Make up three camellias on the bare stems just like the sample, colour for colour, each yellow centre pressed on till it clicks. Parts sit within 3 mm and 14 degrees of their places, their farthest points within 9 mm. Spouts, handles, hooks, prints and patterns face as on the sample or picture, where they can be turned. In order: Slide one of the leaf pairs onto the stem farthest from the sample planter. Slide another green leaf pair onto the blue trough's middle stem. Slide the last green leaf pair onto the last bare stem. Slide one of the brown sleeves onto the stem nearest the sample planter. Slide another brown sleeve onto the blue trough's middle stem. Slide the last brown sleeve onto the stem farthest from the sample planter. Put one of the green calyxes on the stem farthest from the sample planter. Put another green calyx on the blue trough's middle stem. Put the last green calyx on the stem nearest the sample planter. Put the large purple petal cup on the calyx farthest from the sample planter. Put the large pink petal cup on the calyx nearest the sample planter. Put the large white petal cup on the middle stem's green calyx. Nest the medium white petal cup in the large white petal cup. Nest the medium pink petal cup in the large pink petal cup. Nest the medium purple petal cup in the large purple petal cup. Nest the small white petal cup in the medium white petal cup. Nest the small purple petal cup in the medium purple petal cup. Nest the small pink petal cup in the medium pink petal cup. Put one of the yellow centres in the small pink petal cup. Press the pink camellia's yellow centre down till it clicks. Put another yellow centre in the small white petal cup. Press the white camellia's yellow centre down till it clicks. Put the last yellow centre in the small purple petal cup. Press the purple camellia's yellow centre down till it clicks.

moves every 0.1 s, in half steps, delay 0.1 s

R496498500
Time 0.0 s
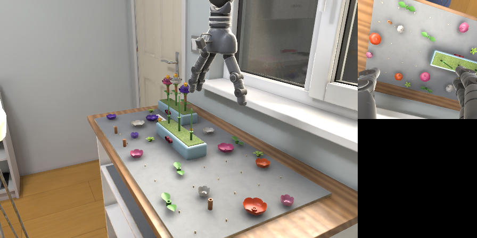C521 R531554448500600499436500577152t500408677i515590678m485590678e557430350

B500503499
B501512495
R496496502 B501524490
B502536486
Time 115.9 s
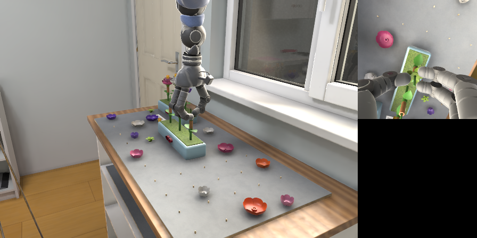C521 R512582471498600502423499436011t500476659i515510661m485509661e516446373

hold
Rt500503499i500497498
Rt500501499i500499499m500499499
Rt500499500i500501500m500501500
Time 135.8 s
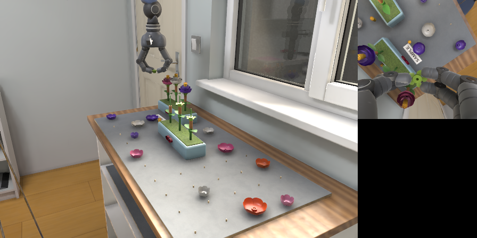C521 R476561562500600500402500519016t500478658i515516660m485516660e492440459

R526468430498464500500
R526476428498464500500
R526484428500466500500
R528492424498464500500e524478432
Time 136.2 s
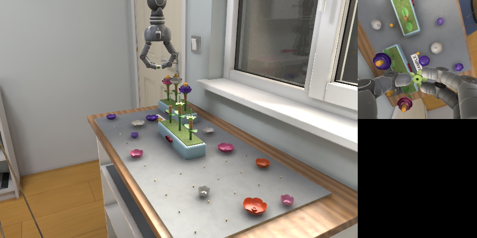C521 R482554546500600500400500493016t500478658i515516660m485516660e498432445

R528500424498464500500e520480436
R526506428498464500500e520488438
R526518428498464500500e522498440
R526526430500464500500e520502442
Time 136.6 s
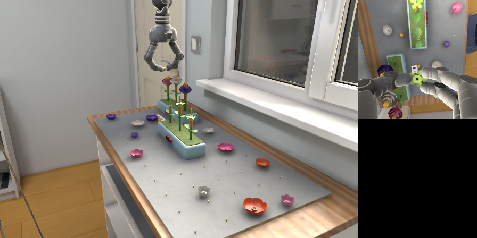C521 R489555528500600500407500463016t500478658i515516660m485516660e504427426

R522536436500466500500
R520546442500466500500
R514552458498468500500
R506552476498474500500
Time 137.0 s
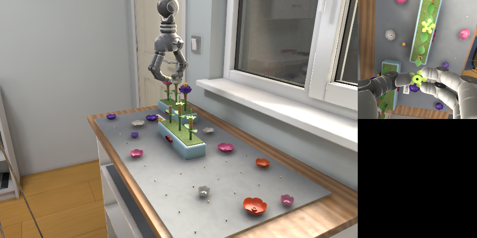C521 R494562516500600500418500443016t500478658i515516660m485516660e507429418

R500538492500484500500
hold
R498500500
hold
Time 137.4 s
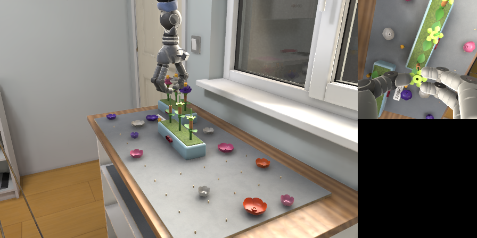C521 R495571513500600500426500432016t500478658i515516660m485516660e508433417

hold
R496502502500502498500
R494506502502502496500
R492508502502504496500
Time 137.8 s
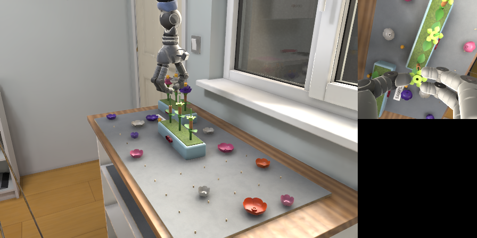C521 R495571513501600500426500433016t500478658i515516660m485516660e508433417

R492508502502504498500
R492504502
hold
hold
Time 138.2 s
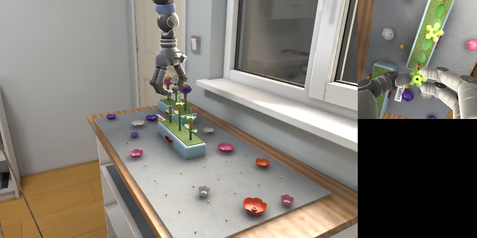C521 R494573513502600501425502434016t500478658i515516660m485516660e509434418

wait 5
R496500500
R496504500
R496508500
R498512500e502508504
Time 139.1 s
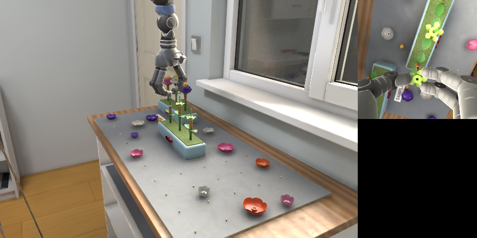C521 R494574513502600501425502434016t500478658i515516660m485516660e509435418

R498526500e502516510
R496538502
R496542502
R498534502
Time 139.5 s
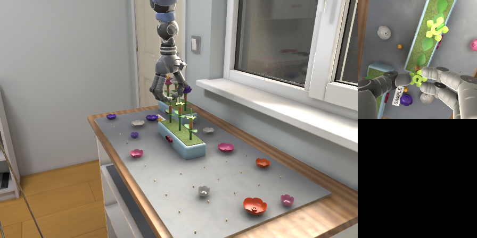C521 R494581513502600501425502434016t500478658i515516660m485516660e510439420

R498522500
hold
hold
hold
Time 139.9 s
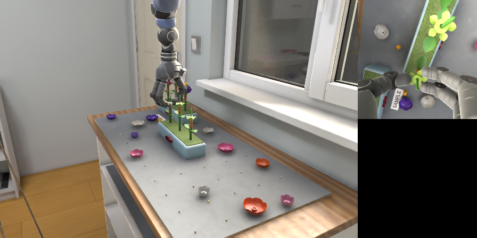C521 R494585513502600501425502434016t500478658i515516660m485516660e510442420

hold
Rm500498500
Rt500497506i500505506m500504506
Rt500476518i500530519m500529519
